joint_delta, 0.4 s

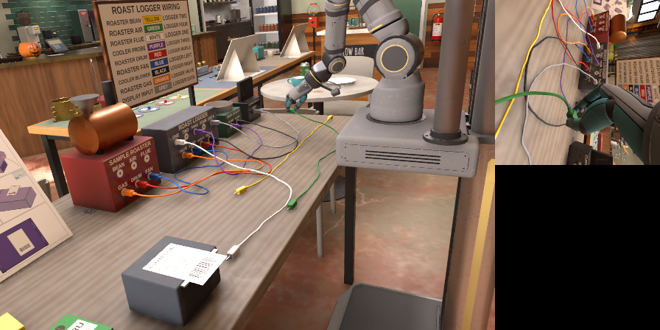R joints 6 26 -37 134 -72 -50 -12, 416 -178 107, 42 -39 -82, 67 74 0, 3, tips 12 28 104, 14 51 105, 6 38 53. Torso joints 583. Base. Camera -44 1071 448, 43 -82 -37, -90 -43 -8

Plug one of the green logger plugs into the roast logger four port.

R430521572403406502563497t501507498i501494498m500500500 B500500500
